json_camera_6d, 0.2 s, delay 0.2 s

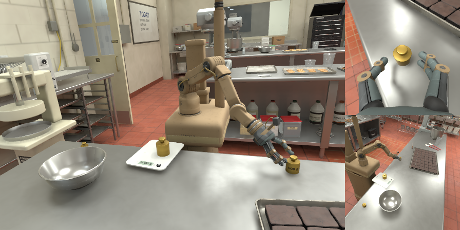R 388 141 776, 62 69 -38, -71 28 -64, 60, tips 0 -37 122, 10 38 123, -10 37 123. Camera 464, -8 -94 -33
{"arm": {"position": [0.388, 0.141, 0.776], "rotation": [0.334, -0.671, -0.662, -0.711, 0.282, -0.644], "gripper": 0.060, "thumb": [0.000, -0.037, 0.122], "index": [0.010, 0.038, 0.123], "middle": [-0.010, 0.037, 0.123]}}

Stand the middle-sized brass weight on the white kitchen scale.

{"arm": {"position": [0.402, 0.164, 0.770], "rotation": [0.333, -0.672, -0.662, -0.711, 0.282, -0.644], "gripper": 0.031, "thumb": [0.000, -0.024, 0.122], "index": [0.010, 0.022, 0.123], "middle": [-0.010, 0.021, 0.123]}}
